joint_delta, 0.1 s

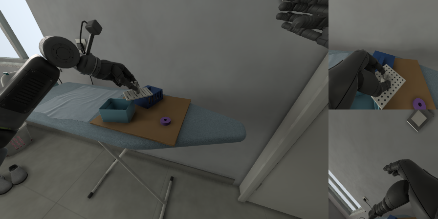R joints 79 43 -4 113 -111 51 -94, 554 -213 1202, 31 94 11, 88 -33 35, 96, tips 15 -12 123, 21 106 124, 4 106 125, -13 107 122, -28 104 102. L joints 107 42 -52 84 83 -73 57, 665 152 1003, 3 -67 -74, -100 -5 0, 6, tips 16 -32 124, 16 -62 125, 7 -45 62, -10 -43 56, -22 -42 51. Torso joints 99. Camera 250 7 1178, 83 8 -55, 8 -100 -2

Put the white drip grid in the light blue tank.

L490506535435596466340494t501489497i502512497m500500500r500500500l500500500
